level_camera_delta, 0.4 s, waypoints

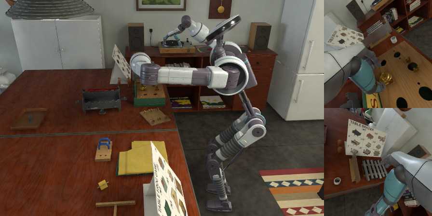R 101 658 2444, 0 100 -1, -83 0 55, 119, tips 22 -30 142, 30 146 143, 6 147 144. L -148 838 2051, 0 100 -1, 9 -1 -100, 54, tips 22 -21 153, 34 -95 155, 9 -95 155. Base. Camera 1069, 1 47 88, 100 -1 0

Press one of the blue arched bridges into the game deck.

R500500500t500500500i500500500m500501500 L500498498500500500497t500498500i500503500m500502500 B500500500
